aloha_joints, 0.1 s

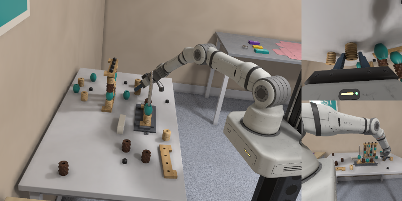R joints 72 84 47 -120 -21 101, 383 -780 43, 47 -47 -74, 70 71 -1, 42. Torso joints 602. Base. Camera 876 996 916, -28 -84 -46, -96 25 12
[1.259, 1.459, 0.816, -2.100, -0.363, 1.757, 0.38, 0.602, 0.000, 0.000, 0.000]

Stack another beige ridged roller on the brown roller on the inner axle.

[1.259, 1.460, 0.814, -2.101, -0.363, 1.758, 0.00, 0.602, 0.000, 0.000, 0.000]
